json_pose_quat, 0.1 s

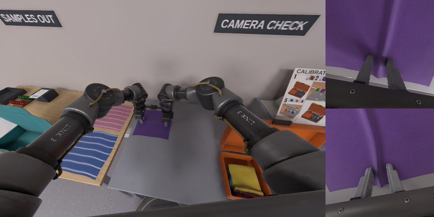R 601 -74 13, 0 0 -100, 97 -23 0, 28. L 642 101 13, 0 0 -100, -97 23 0, 28. Base. Head -5 46. Camera 128 -7 659, 69 -6 -72, -9 -100 0
{"right": {"position": [0.601, -0.074, 0.013], "rotation": [0.000, -0.785, -0.619, -0.001], "gripper": 0.028}, "left": {"position": [0.642, 0.101, 0.013], "rotation": [0.002, -0.620, 0.785, -0.001], "gripper": 0.028}, "base": [0.000, 0.000, 0.000], "head": [-0.087, 0.804]}

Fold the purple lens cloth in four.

{"right": {"position": [0.601, -0.074, 0.009], "rotation": [-0.001, -0.786, -0.619, 0.000], "gripper": 0.024}, "left": {"position": [0.643, 0.101, 0.010], "rotation": [0.001, -0.619, 0.785, -0.002], "gripper": 0.023}}
